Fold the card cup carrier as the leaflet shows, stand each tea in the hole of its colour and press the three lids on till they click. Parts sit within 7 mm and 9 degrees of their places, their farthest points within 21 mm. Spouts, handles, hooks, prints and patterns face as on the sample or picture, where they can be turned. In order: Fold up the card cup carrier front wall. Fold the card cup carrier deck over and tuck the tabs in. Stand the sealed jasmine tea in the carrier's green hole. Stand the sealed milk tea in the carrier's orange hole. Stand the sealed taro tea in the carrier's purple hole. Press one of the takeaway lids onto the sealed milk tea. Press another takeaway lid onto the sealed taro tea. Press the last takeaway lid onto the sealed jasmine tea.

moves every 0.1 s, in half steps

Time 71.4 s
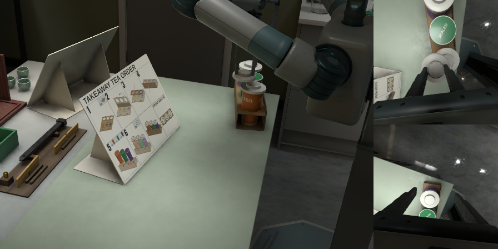C530 R582663727500600500600500494113e653618767 L565681656499600500600501494049e512595593

L541518557e525514568
L521516527
L510510509
hold
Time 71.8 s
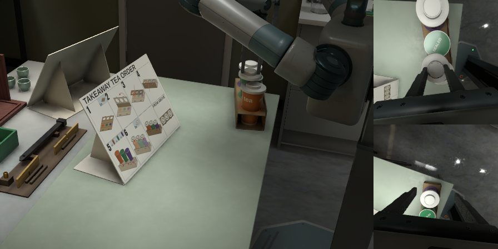C530 R582663727500600500600500494113e653618767 L570683664500600500600500494049e516596602

hold
hold
hold
hold
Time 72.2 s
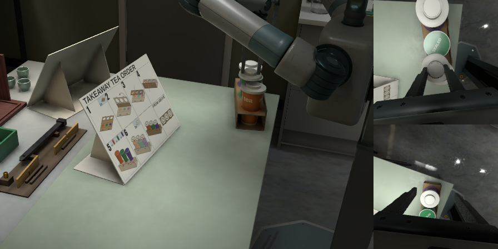C530 R582663727500600500600500494113e653618767 L571683664500600500600500494049e516596602

R499498496 L499498496
R498498493 L498498493
hold
hold
